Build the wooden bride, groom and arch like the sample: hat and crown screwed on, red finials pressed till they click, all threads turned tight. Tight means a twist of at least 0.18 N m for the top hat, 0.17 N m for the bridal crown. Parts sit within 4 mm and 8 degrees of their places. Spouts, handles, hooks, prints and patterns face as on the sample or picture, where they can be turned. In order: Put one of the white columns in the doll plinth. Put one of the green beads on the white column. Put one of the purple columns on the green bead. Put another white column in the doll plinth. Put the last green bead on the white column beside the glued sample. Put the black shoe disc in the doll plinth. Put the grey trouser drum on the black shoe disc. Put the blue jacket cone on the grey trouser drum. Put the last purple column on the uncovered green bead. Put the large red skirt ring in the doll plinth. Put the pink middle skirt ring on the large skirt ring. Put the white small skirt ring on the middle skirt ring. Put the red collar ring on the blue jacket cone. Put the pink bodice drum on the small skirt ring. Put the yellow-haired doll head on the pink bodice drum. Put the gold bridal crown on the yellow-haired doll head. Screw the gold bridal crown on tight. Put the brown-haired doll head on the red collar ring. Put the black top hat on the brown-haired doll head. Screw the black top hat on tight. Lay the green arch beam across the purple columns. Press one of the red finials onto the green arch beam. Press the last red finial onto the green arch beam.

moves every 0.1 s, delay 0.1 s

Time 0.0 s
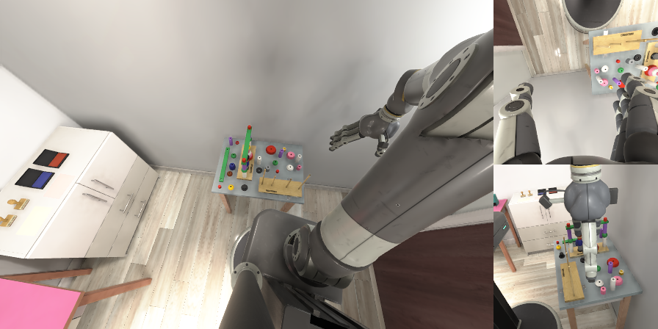C561 R615642347500600500405500530152t500408676i530590678m500590678r470590678e561526279

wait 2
R500499500e499503498
Re499506496
Re499509495
Re498511494
Re497514493
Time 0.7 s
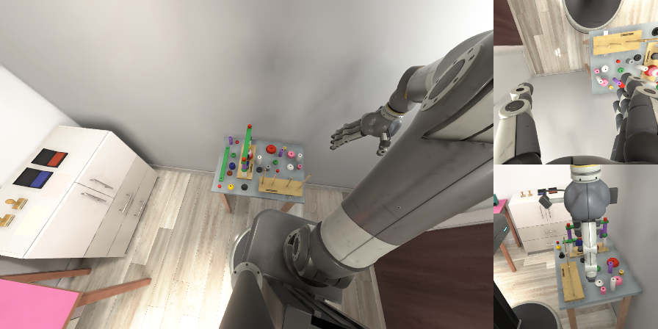C561 R615639347500600500405500530152t500408676i530590678m500590678r470590678e560525278

Re497516493
Re498517493
Re498517493
Re498517493
Re498518494
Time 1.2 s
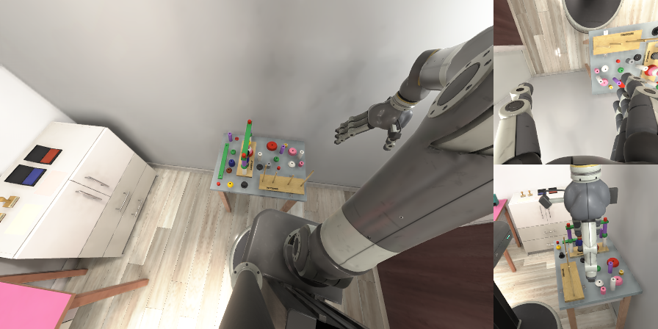C561 R615629347500600500405500530152t500408676i530590678m500590678r470590678e559524274

Re498518494
Re499517495
Re499514496
Re499512498
R500501500
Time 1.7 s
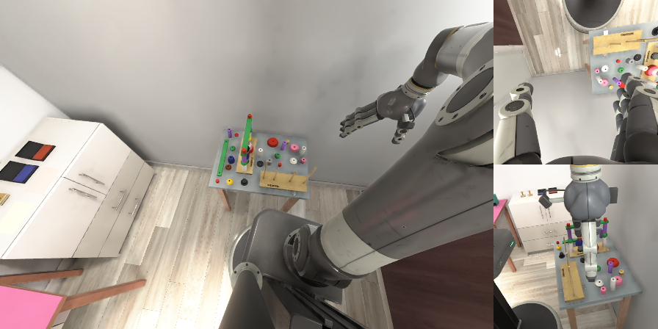C561 R615619347500600500405500530152t500408676i530590678m500590678r470590678e558523271

Re500506499
hold
hold
hold
hold
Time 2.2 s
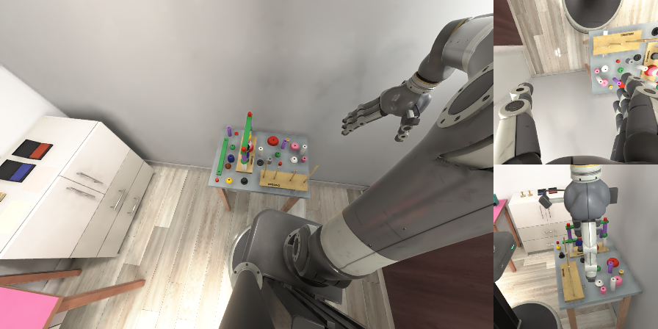C561 R615616347500600500405500530152t500408676i530590678m500590678r470590678e558523270

hold
Ri500505498r500505498
Ri500516492r500516492
Ri500522488r500522488
Ri500523486r500523486
Ri500516489r500516489
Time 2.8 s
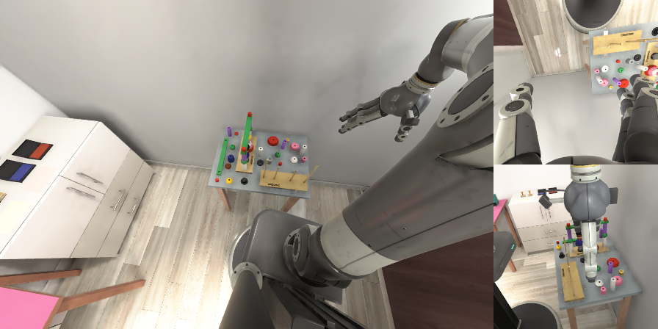C561 R615616347500600500405500530152t500408676i530607670m500590678r470607670e558523270

Ri500513490r500513490
Ri500509493r500509493
hold
Rt500504500m500497500
R500494500t500512500i500501499m500489500r500501499
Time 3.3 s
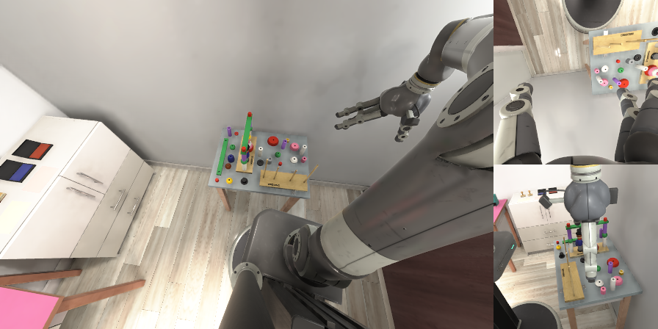C561 R615616347500600500405500530152t500407676i530624657m500590678r470624657e558523270

R499486501m500488500
R495476507498503501500t500510499m500489499
R491471515496507501500t500508499m500490499
R487483523495510502500t500507500m500489500
R484500527494512503500t500507500m500488500
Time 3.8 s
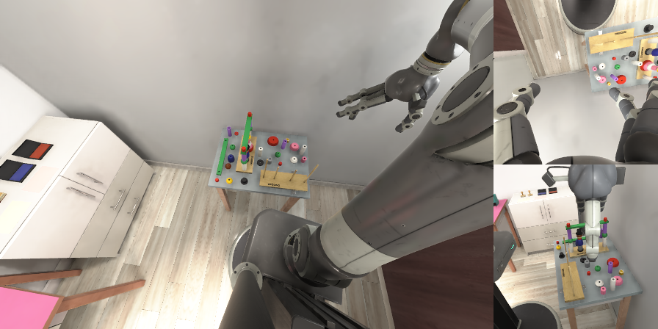C561 R613606351499600497407500537127t500422676i530625657m500573678r470625657e558523272

R485518525494511503500t500507500m500488500
R488532521495509502500t500507500m500488500
R490538516497508502500t500508500m500488500
R491539515498507502500t500508500m500488500
R491540514498506502500t500509500m500488500
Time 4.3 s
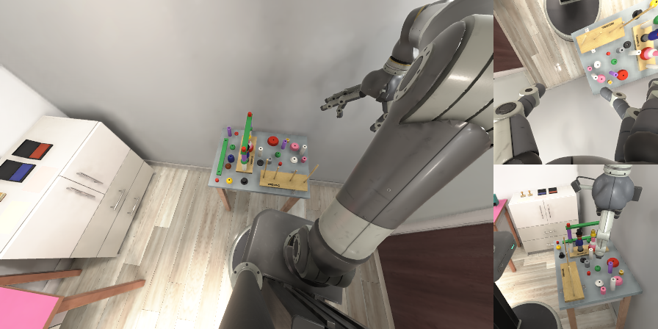C561 R605620363493599488416500554100t500432676i530625657m500555678r470625657e560529288

R491540514497506502500t500509500m500488500
R492539514498506502500t500510500m500488500
R492539515498506502500t500510500m500488500e502516526
R491540514498507503500t500510500m500488500e501518527
R491540515498507503500t500509500m500490500
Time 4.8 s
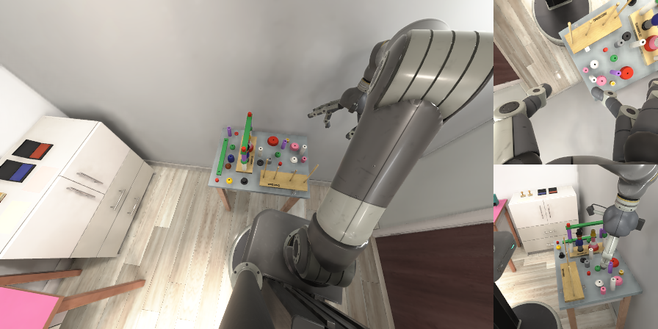C561 R600642371487598483423501564070t500444676i530625657m500538678r470625657e562537302

R492539514498506502500t500511500m500495500
R493539514498506502500t500512500m500496500
R492539514499507502500t500512500m500498500
R492539514499507503500t500512499
R492539514498506503500t500503499m500496499
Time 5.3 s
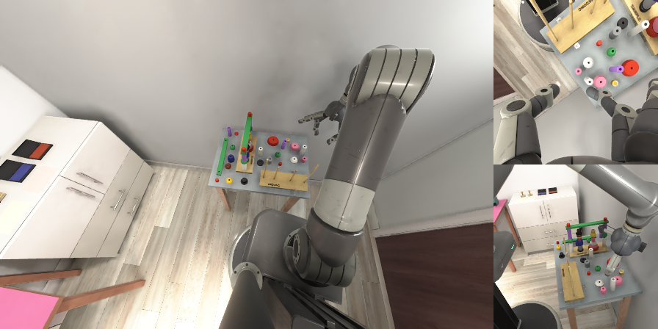C561 R595664379479596480432501573047t500459676i530625657m500530678r470625657e564549317

R492539514498506502500t500511497i500496504m500482495r500496504
R492536513499506502500t500505500i500500501m500501500r500501500
R493531511500505502500m500504501
R496523507500503502500t500502501i500501499r500501499e501516511
R498514503500502501500i500501499
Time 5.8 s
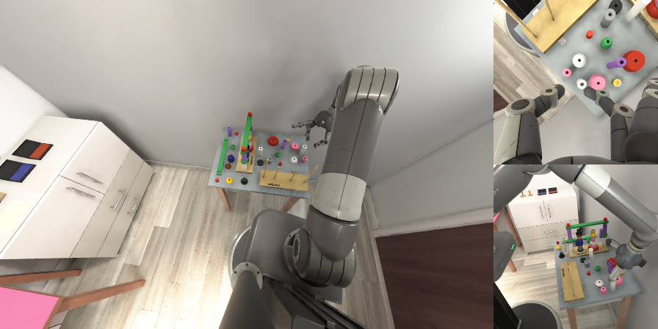C561 R591684386473594479440501580036t500468675i530623658m500527677r470624658e568563328

R499506501r500501499
Ri500502498
hold
R500500500
Ri500503497
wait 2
R496502501
R492506502
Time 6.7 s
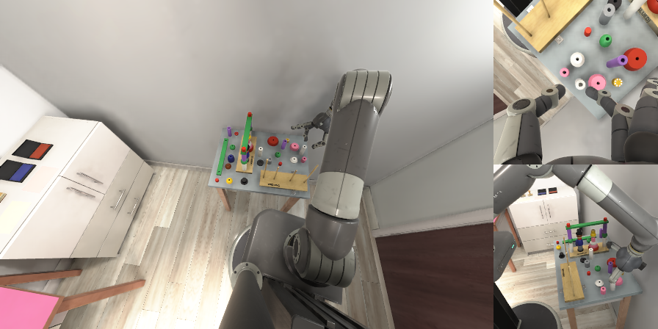C561 R590687386472594479441500581036t500469676i530622659m500529678r470623659e568566330

R491513503
R493520503
R496523502
R499521500t500504500i500502498m500496500
R500516500501500500500
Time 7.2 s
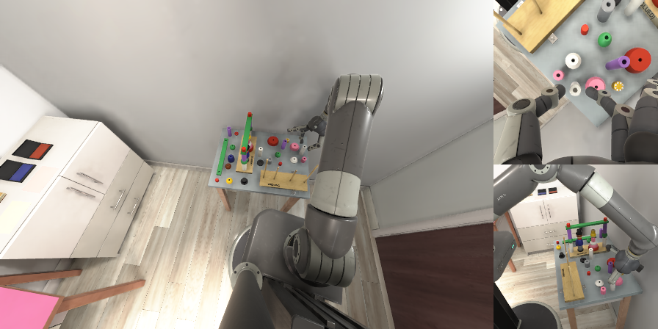C561 R587695387472594479441501581036t500469676i530622659m500529678r470623659e567571333

R500510500t500504500m500496500
R500504500t500504500m500496500
R500501500t500504500m500496500
Rt500504500m500496500
Rt500504500m500496500
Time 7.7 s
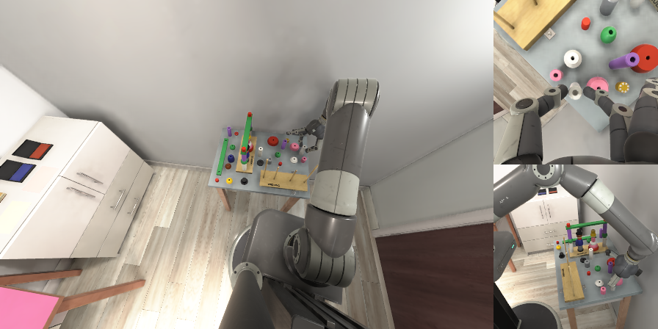C561 R587700388472594480441500581026t500474676i530621660m500523678r470623659e568574334

Rt500499500m500499500
Rt500503499i500502498m500494498r500501499
Rt500507497i500499501m500488495r500497502
Rt500511496i500495504m500483493r500493506
Rt500511496i500492506m500485494r500491507
Ri500491507m500485495r500493505
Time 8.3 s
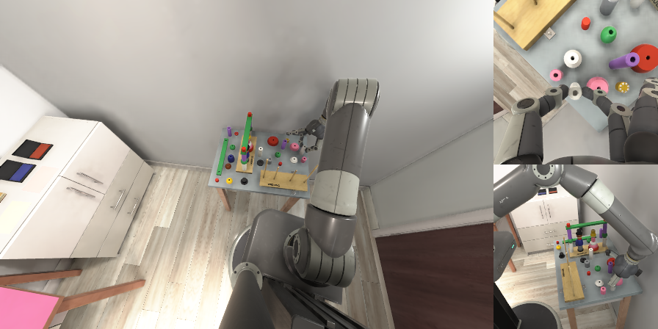C561 R587700388472594480441500581020t500476675i530619662m500520677r470618663e568573334

Ri500492506r500494504
R500499500i500492505r500493504
R500494500i500496502r500493505
R500487499i500499501r500493504
R499477494i500496502r500494503
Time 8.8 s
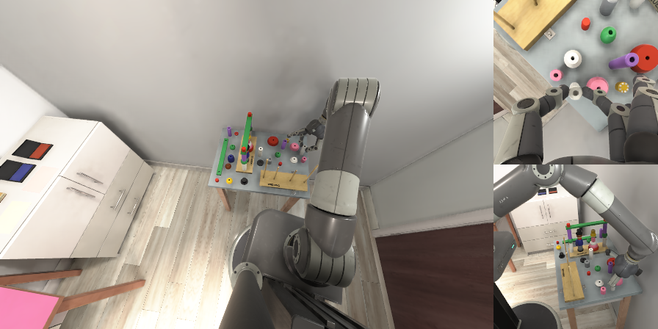C561 R587699388472594480441500581020t500477675i530607671m500520677r470607670e568573334

R499468488500502500500i500494503r500499500
R498461480500503500500i500496502r500497501e491467480
R498458473500504500500i500496502r500495502
R497457470499505500500i500495502
R498457469499504500500r500495502
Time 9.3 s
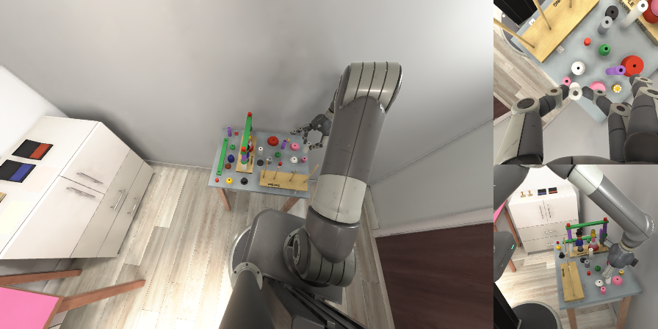C561 R586681379472594482444499583020t500477675i530602673m500520677r470600674e564557324

R498457470499504500500
R497457470499504501500t500510497i500496501r500497501
R497457469499504501500
R498457469498505500500
R498457469498505500500
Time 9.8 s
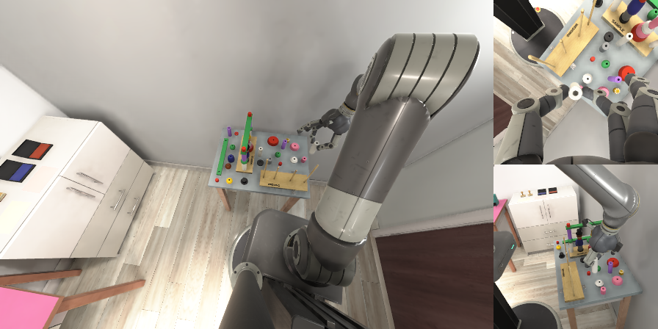C561 R584657362470594485452499587019t500477675i530595676m500520677r470595676e560537303

R497458469499504501500
R497463466499505501500
R498472464499505500500
R498493468499504500500
R498512475498504501500
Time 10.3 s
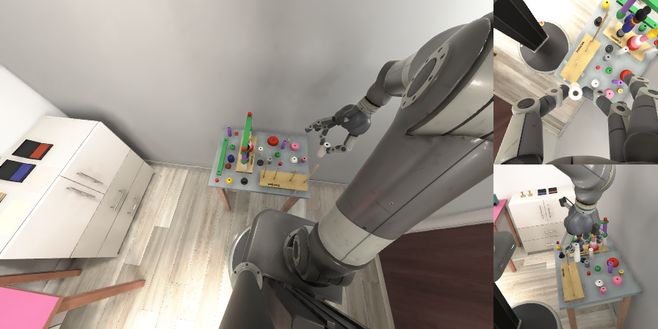C561 R583636344469594488460499592019t500477675i530594676m500520677r470594676e557525279

R499518486
R500513496
R500506499
hold
hold
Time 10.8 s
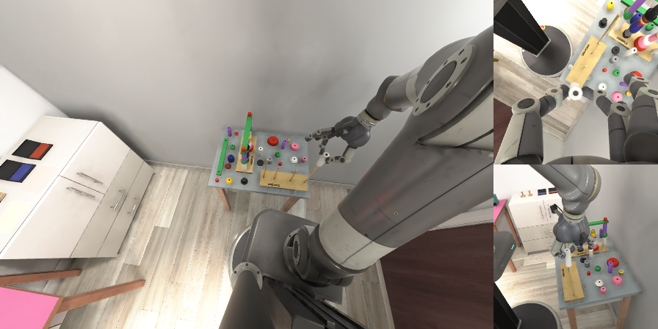C561 R582642337468594487464500593019t500477675i530594676m500520677r470594676e557524277

hold
hold
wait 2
R500503500502500500500
R500505500503500500500
R500506500
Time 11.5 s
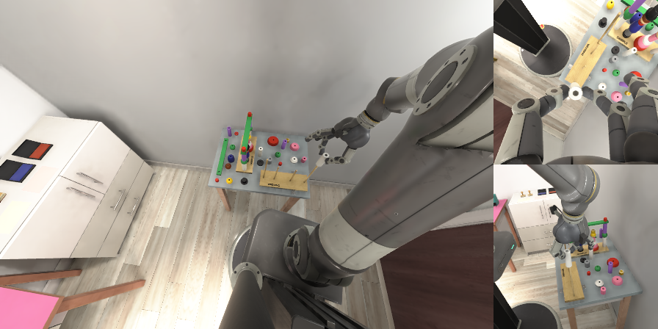C561 R582643337468594489463499593019t500477675i530594676m500520677r470594676e557524277

R500508501501500500500
R500513501
R500517500
R500526499e500506517
R500534500
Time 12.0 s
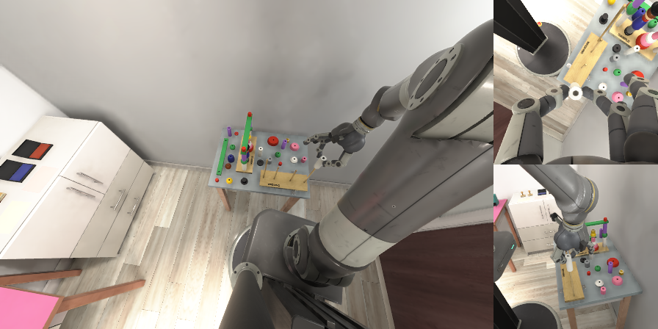C561 R582650337468594490463497593019t500477675i530594676m500520677r470594676e558525280

R499538501
R500539500
R501539499
R500539500
R500539500
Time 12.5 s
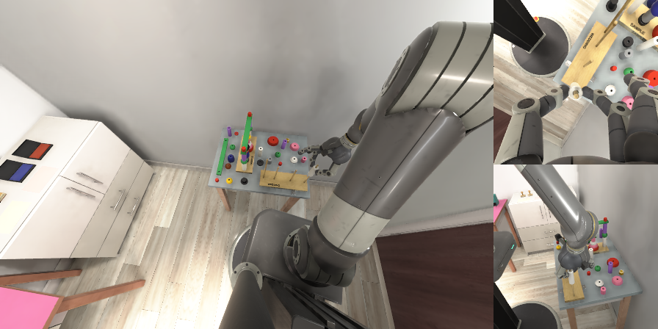C561 R582672337468594490463498593019t500477675i530594676m500520677r470594676e561532294

R500538500500500501500
R501533500499500503500
R501527500499500506500e515521524
R502520500498500508500
R502515501497500508500t500507498m500488496
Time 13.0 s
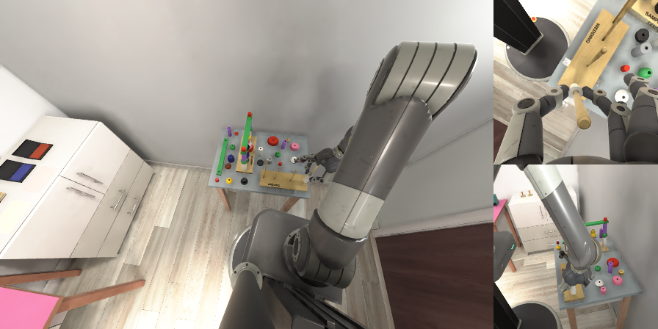C561 R582691337460590487463497593019t500477675i530594676m500520677r470594676e570546312

R501513501498500505500t500502500m500496499
R500511500t500499500m500501500
R500506499t500498500m500502500
Rt500497500m500503500
Rt500496500m500504500
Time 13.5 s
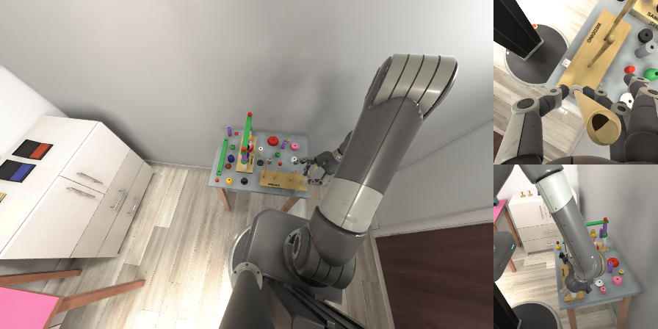C561 R583696337456588485463498593023t500475675i530594676m500522678r470594676e573550315

Rt500496500i500504498m500504500r500504498
Ri500516492m500504500r500514493
R500499500t500496500i500519490m500504500r500517491
R500493500t500492500i500522487m500508500r500520488
R499484500i500516489r500517488
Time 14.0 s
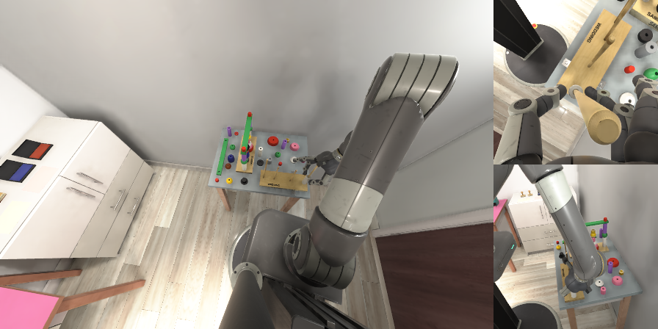C561 R583695337456588485463497593034t500470675i530609668m500528678r470608669e573550315

R498471499i500511491r500513491
R495461498500498499500i500506495r500508494
R485458496501493498500
R473461496501488497500i500502498r500502498
R467466504501485496500
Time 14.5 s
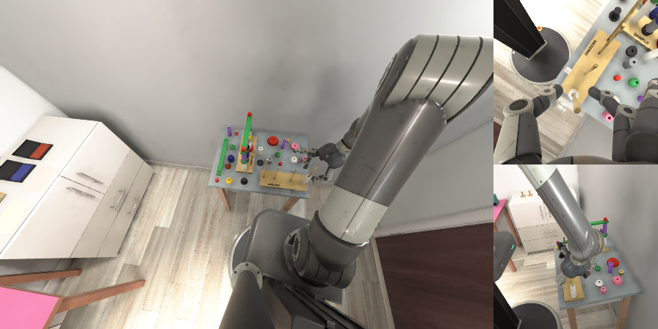C561 R578677336459590484457497590046t500464676i530625657m500534678r470624658e566539304

R466472515501484495500
R468485527502484495500i500504496
R470499536502484496500i500505496e481506514
R475513540502486497500e484515527
R480522540502489497500
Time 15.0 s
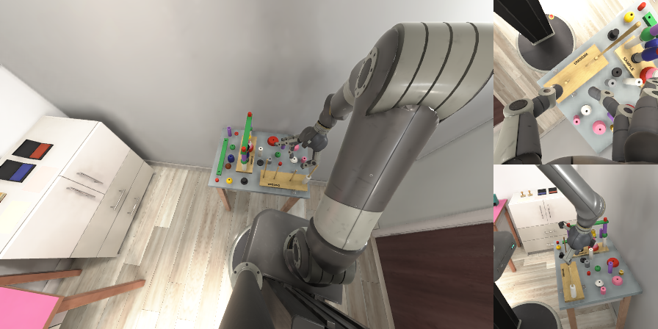C561 R561669349474594477432499573047t500464675i530623659m500534678r470625657e553533298

R484527539502491498500i500501499
R486529540503491498500
R488530540503492498500
R490529540503493498500
R491530539503493499500
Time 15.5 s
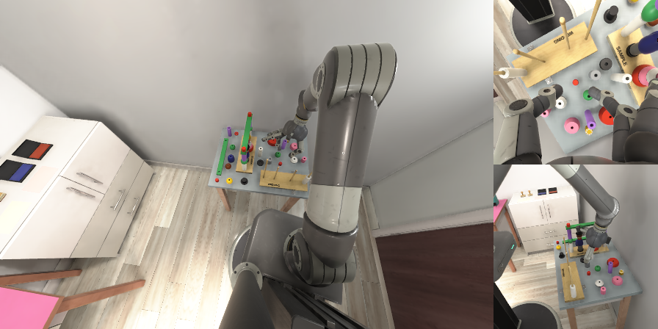C561 R552684371482595475420501560047t500464675i530625657m500534678r470625657e548547317

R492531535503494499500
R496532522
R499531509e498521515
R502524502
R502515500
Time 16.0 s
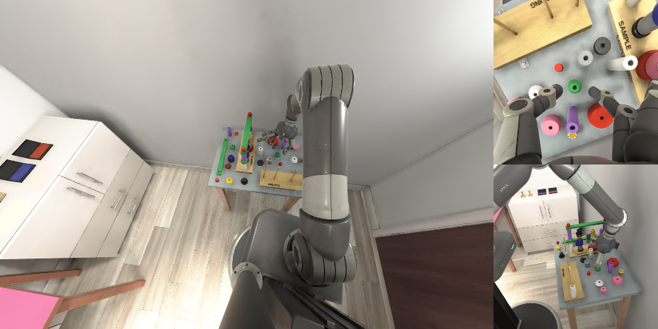C561 R549701383485596476416500554047t500464675i530625657m500534678r470625657e546564330

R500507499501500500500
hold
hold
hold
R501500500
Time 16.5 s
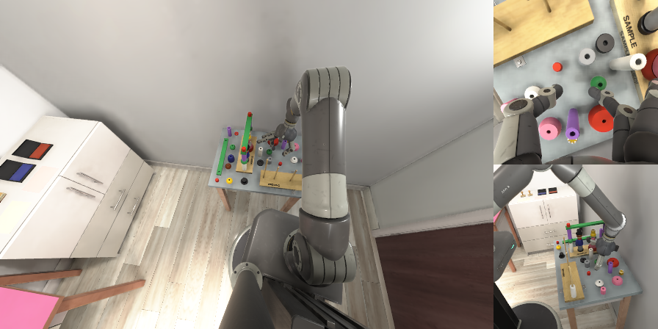C561 R549703383485596477416500554047t500464675i530625657m500534678r470625657e546566332

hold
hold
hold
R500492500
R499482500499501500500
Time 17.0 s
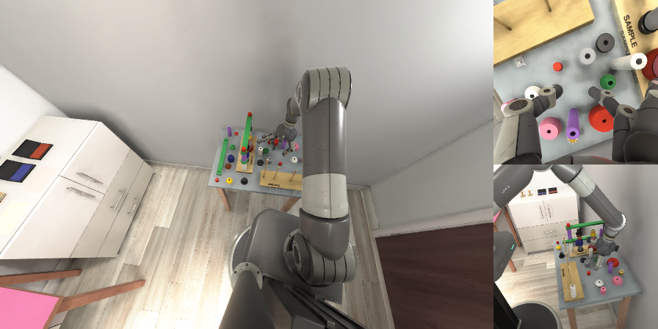C561 R549703383485596477416500554047t500464675i530625657m500534678r470625657e546566332

R495470502498505502500
R490462504497510503500
R488458506495514504500
R485457507494516505500
R485458507494516506500e500490492
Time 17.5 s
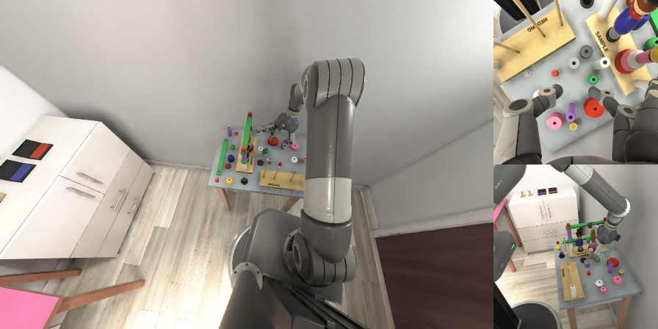C561 R545684385477594475426500568047t500464675i530625657m500534678r470625657e547558327

R485461506494516506500
R484471507495517506500
R485484506495517507500
R485496506496517507500
R486506506497515507500
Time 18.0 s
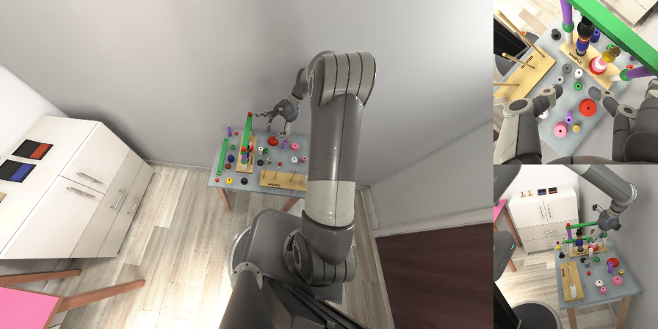C561 R535668389458588477452500588047t500464675i530625657m500534678r470625657e547554323

R491526503498510505500
R496545501499505502500
R499553501
R500552500e501528519
R501545499e500526516
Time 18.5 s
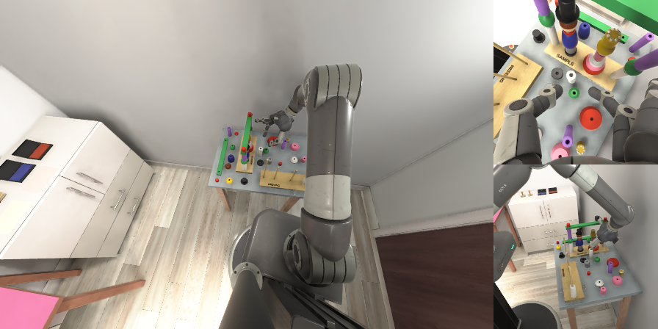C561 R532688390451585480464501593047t500464675i530625657m500534678r470625657e549563330

R501537500e501521512
R501525500e501515508
R500515500e500509505
R500507499501500500500e500503502
hold
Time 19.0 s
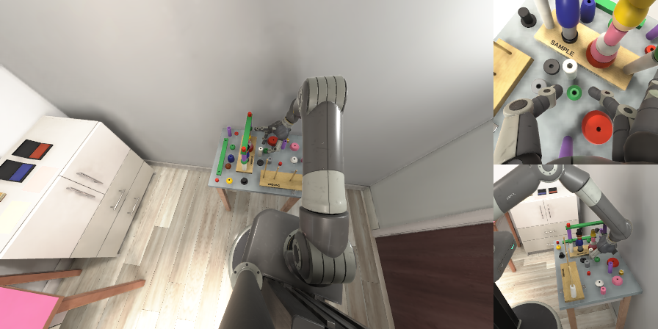C561 R532703390451585480463500593047t500464675i530625657m500534678r470625657e550574336

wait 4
R500500500
hold
hold
R501505500
R502510500
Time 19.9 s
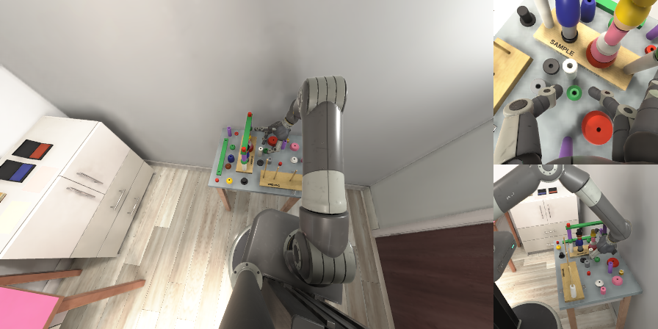C561 R532704390451585481463500593047t500464675i530625657m500534678r470625657e550574336

R502516500
R501520500t500503500m500496500
R501516501t500504500m500495500
R501510500
R500504500t500504500m500495500
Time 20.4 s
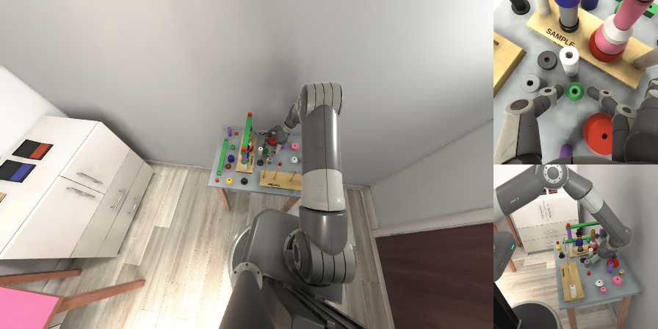C561 R532712390451585481463500593041t500466675i530625657m500531678r470625657e551580339

Rt500504500m500495500
R500500500t500504500
Rt500504500m500495500
R500499500t500502500i500499501m500495499r500499501
R500494500t500505499i500495504m500490497r500494505
